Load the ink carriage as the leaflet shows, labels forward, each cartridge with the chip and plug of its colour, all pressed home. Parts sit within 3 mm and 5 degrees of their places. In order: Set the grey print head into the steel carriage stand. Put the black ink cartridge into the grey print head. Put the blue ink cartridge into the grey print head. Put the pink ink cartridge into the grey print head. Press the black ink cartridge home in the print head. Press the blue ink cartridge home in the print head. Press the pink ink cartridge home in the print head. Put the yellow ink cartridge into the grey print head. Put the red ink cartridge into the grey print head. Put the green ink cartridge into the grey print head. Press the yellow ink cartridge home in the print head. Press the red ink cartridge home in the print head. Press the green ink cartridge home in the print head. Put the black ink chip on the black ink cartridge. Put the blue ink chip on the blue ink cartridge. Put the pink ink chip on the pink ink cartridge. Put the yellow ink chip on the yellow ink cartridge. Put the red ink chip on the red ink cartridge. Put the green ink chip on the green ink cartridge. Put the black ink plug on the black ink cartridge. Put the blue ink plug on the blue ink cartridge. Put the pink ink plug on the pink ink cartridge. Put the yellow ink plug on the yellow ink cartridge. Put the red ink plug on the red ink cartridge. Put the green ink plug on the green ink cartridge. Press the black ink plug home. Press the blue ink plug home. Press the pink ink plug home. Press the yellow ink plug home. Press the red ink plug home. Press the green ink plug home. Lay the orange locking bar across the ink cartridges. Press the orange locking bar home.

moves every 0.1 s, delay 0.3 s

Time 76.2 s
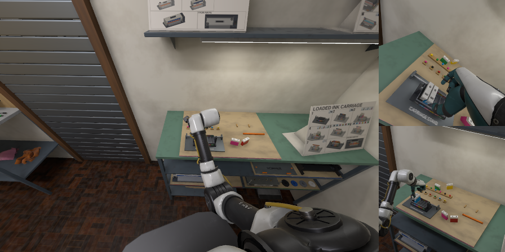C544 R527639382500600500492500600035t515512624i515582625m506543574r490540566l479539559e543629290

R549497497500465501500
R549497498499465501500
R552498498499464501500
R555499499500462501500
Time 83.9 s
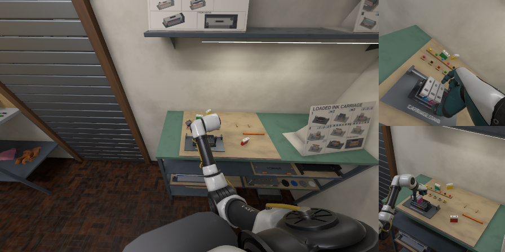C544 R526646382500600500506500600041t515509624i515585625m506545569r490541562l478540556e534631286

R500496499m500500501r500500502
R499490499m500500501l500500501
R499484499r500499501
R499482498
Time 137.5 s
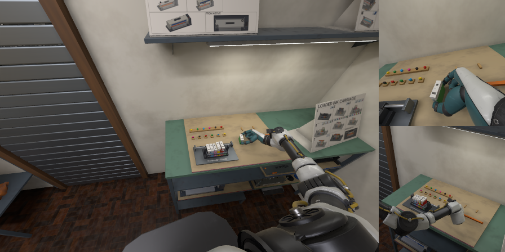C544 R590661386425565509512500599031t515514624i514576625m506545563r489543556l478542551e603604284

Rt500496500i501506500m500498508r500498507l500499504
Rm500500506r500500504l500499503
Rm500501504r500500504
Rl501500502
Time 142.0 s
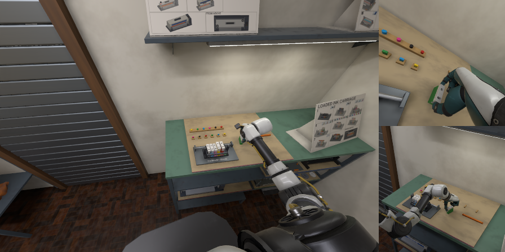C544 R589656386500600500512500599030t515514625i515575626m506543574r490540566l479539559e592616282

R499476499t502520496i502480495l501500497
R498460498m500500497r500500497
R491446493500498500500t501522496i502480495m500500497r500500497l501501497
R480445485500496500500i502479495m500500497
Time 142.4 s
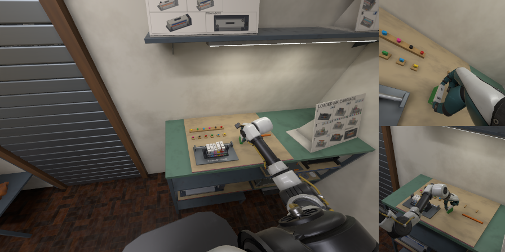C544 R589653386500600500512500599028t515515624i515573625m506543572r490540563l479539557e594615282

R463456474500492500500m500500497r500500497
R449470463499489501500m500500497r500501497l500500498
R443486458499487503500
R444495459499487505500m500500497r500501497l500501498
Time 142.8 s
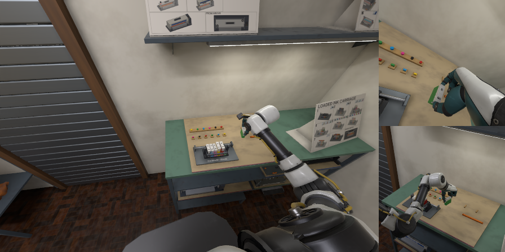C544 R581632381501600501506499600027t515516624i514573625m506543568r490540560l479540554e603606281

R458505470499491511500
R473513481498494515500
R487527491498497512500m500501498r500501499l500501499
R494537497
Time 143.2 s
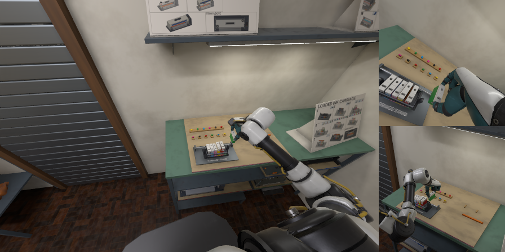C544 R560630366493600500490499599027t515516624i514573625m506544565r490541557l479541552e607604275

R497529500
R498512500
hold
hold
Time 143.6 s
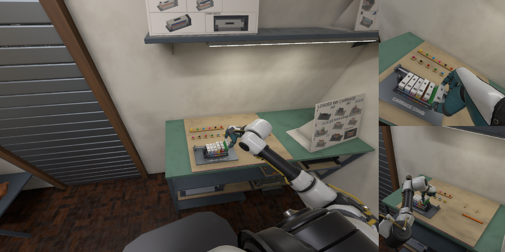C544 R556642363483598498487500599028t515516624i514573625m506544563r490542556l478542551e605609270

hold
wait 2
R498499501
hold
Rt500521496r500501499
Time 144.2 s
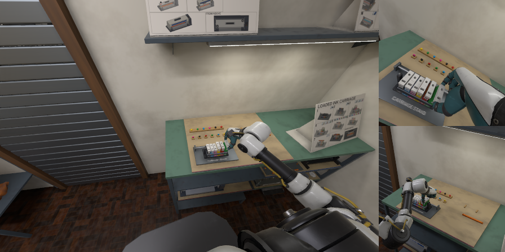C544 R557642363483599498487500599028t515516624i514573625m506545563r490542556l478542551e605609269

hold
hold
R497501502500499501500
R496503504499498502500
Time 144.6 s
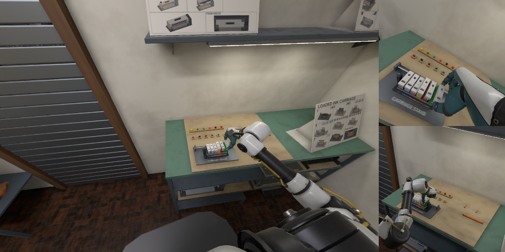C544 R557642363483599498487500599028t514516624i514573625m506545563r490543556l478542551e605610269

R496505503
R499504501
R501502500
R502500500
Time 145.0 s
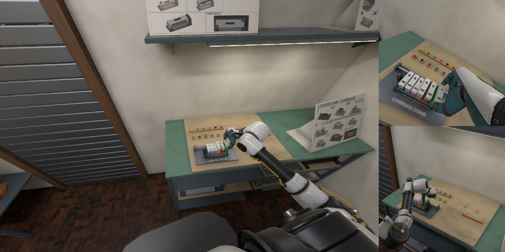C544 R556643364482598497486500599028t514516624i514573625m506545563r490543556l478542551e604611270

R499499500501500496500
R495499499501501491500
R492499499502500489500
R492500499502500489500
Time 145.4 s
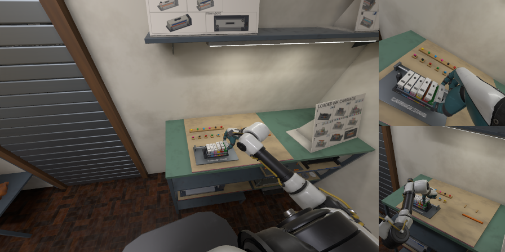C544 R557645365482598497486501599028t514516624i514573625m506545563r490543556l478542551e602613270

R493501499501500492500
R495502499500500495500
R497502499500500497500
hold
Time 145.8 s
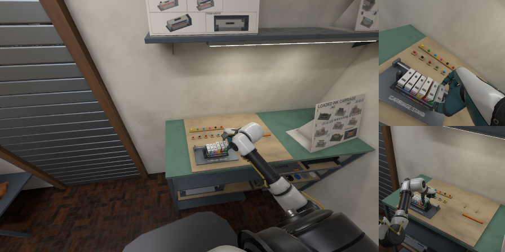C544 R555645364494600499486500599028t514516624i514573625m506545563r490543556l478542551e592622270

hold
hold
Rt501511499i502489498
R499499500t501500500i500499500
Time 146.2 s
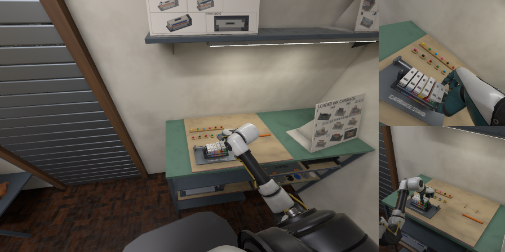C544 R554646364499600499486500599028t514516624i514573625m506545563r490543556l478542551e585626271

Rt500498500i500502500
Rt500496500i500504500
Rt500492500i500511500m500499503r500499502l500499501
Rt501493500m500499506r500498506l501497503
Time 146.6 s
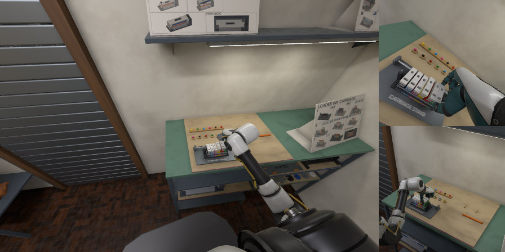C544 R554646364499600499486501599030t514514624i514574625m506545563r490543556l478542551e585626271

Rt501498500i500506500m500500507r500499504l501498505
Ri501501500m500500506r500497504
Rm500500505r500499505l500500502
Rt500501500m500500504l500500502
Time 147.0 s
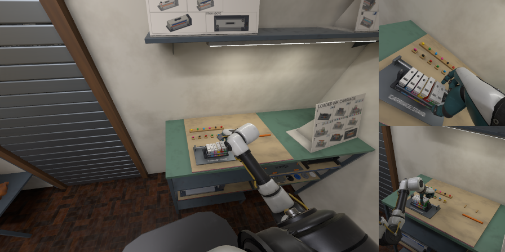C544 R554646364499600499486501599042t514507624i514585625m506544568r490541560l479539554e585626270

Rr500501503
Rl500500502
R499495500r500500501l500500502
R499489500
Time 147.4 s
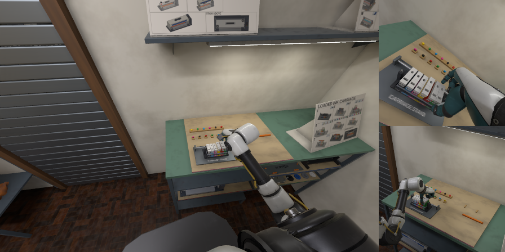C544 R554646364499600499486501599040t515509624i515584625m506544574r490540565l479539557e585626270

R499483500l500500502
R499482499501500499500
R499486499
hold
R499497500
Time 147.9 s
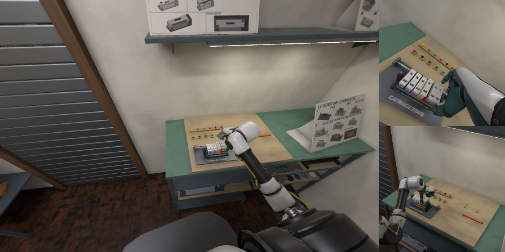C544 R554642364499600499486500599040t515509624i515584625m506544574r490540566l478539559e587624272

hold
hold
R498499499t500511500i500488500
R496499499
R494499499499500500500t500511500i500488500
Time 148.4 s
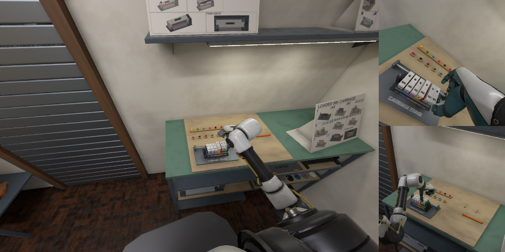C544 R554639364500600500486500599040t515509624i515584625m506544574r490540566l478539560e588624273

R492499499t500509500
R490499498499500499500t501509500i500495500
R489499497499500499500t501503500i500494500
R489499498499500500500t500504500
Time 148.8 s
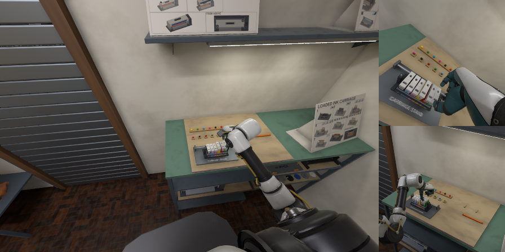C544 R553640364500600499486501599024t515519624i515573626m506544574r490540566l478539560e586625273

R489499498499500500500t500511497i501488497m500500499r500500499l501500499
R490499498t500502500i500499500m500500501r499500500l501500500
R490499498499500500500m500500501
R492499498i499505501r500500501
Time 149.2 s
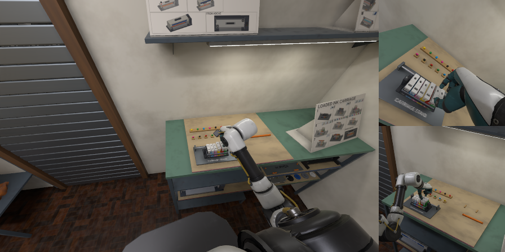C544 R550640363500600498486502599014t515526625i515566626m506544574r490540566l478539560e579628274

R493500498499500499500
R496504499
R498508499
R500511499
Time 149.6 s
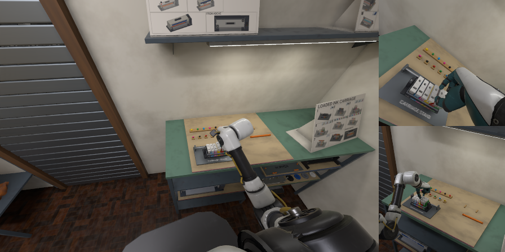C544 R546640363500600497486503599011t515528624i515565625m506544575r490540566l479539560e571631275

R500511499
R500515499
R500516499
R500516499
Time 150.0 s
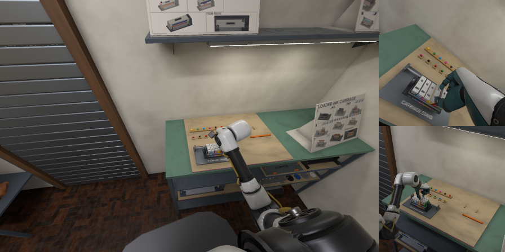C544 R546643363501600497486503599011t515528625i515565625m506544575r490540566l479539560e570632274

Rt500502500
R499509499i500503502
R499504499
R500494499498500500500t500503499
